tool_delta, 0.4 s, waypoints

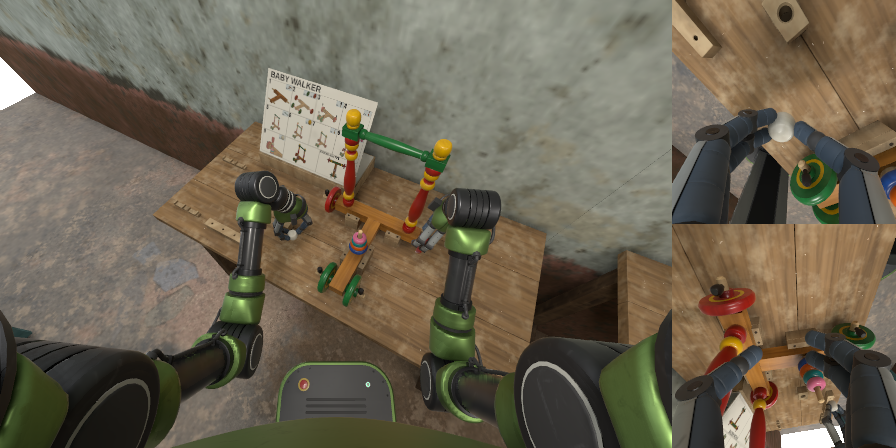R 233 635 368, -24 97 4, -49 -8 -87, 44, tips 0 -31 145, 12 30 147, -12 30 147. L -129 705 420, -8 100 -1, 94 8 32, 17, tips 0 17 143, 12 -15 146, -12 -19 146. Base. Head 0 57. Camera 841, 0 84 54, 100 0 0

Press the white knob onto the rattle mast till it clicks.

R500500500500500500501t500501500i500500500m500499500 L433630409504498497485t500474486i500524489m500525489 B500500500
